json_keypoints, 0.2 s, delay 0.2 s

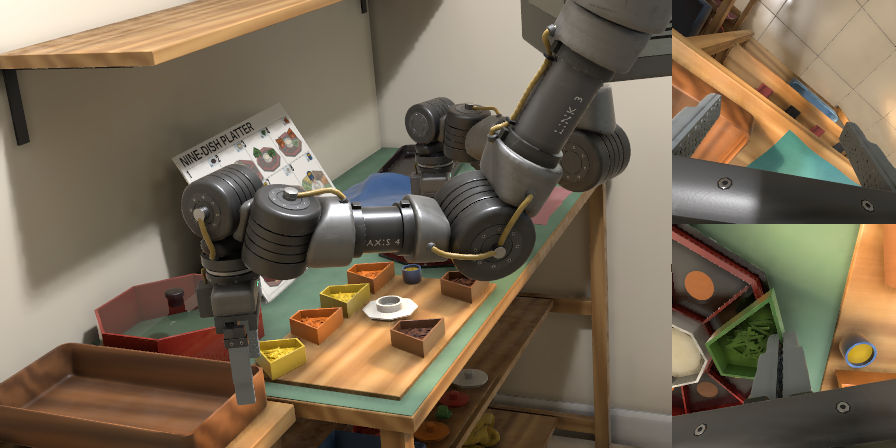R 247 -442 69, 1 0 -100, 17 98 0, 2. L 545 218 156, 0 0 -100, 0 100 0, 110. Base. Camera 412 1339 695, 1 -95 -31, -99 2 -10
{"right": {"points": [246.1, -442.0, 188.9, 245.1, -452.7, 68.9, 248.9, -430.9, 69.0]}, "left": {"points": [545.4, 217.6, 276.0, 545.4, 282.6, 156.0, 545.4, 152.6, 156.0]}, "base": [0.0, 0.0, 0.000]}

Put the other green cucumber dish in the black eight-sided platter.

{"right": {"points": [239.2, -462.7, 177.4, 238.4, -472.5, 57.4, 241.6, -452.7, 57.5]}, "left": {"points": [545.2, 217.7, 276.0, 545.3, 282.7, 156.1, 545.3, 152.7, 156.0]}}
